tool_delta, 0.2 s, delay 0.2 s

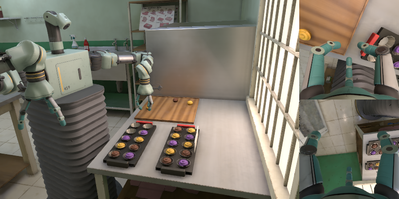R -399 344 757, 0 100 0, 81 0 59, 142, tips 0 -82 147, 71 41 147, -71 41 147. L -47 535 1287, 0 100 0, 58 0 -82, 49, tips 0 33 147, 28 -16 147, -28 -17 147. Base. Camera 623, -2 35 94, 100 5 0

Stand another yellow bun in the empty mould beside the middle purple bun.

R500500500500500500500 L567417501500500500499t500500500i501500500m500500500 B500500500
